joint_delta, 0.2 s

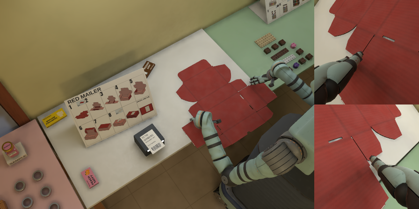R joints 7 13 -6 113 54 -121 50, 374 -231 811, -36 -1 -93, 93 6 -36, 24, tips 47 87 62, 22 118 84, 4 129 83. L joints 17 19 -10 102 61 -115 39, 421 226 813, -35 11 -93, -88 29 36, 25, tips 46 -87 62, 22 -120 81, 3 -129 86. Torso joints 297. Base. Camera 6 856 2404, 38 -31 -87, -66 -76 -1

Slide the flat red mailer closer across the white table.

R525536519473560555459501i501502497m500500500 L466497487581521466511499t501500499m500500500 B500500500
